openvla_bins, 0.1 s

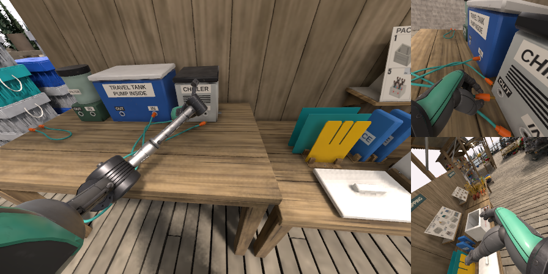R 455 -112 -67, 35 -24 91, 92 25 -29, 96, tips 15 -12 123, 21 106 124, 4 106 125, -13 107 122, -28 104 102. L -107 -100 696, 14 17 98, 99 3 -14, 4, tips 9 -33 123, 17 -59 126, 6 -45 63, -10 -43 56, -22 -42 51. Base. Head 20 30. Camera 424, -6 -78 -62

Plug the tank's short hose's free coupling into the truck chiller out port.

128 128 128 128 128 128 255 128 128 128 128 128 128 128 128 128 128 128 128 128 128 128 129 127 130 129 126 128 0 128 131 130 127 126 130 128 128 128 128 128 128 128 128 128 128 128 128 128 128
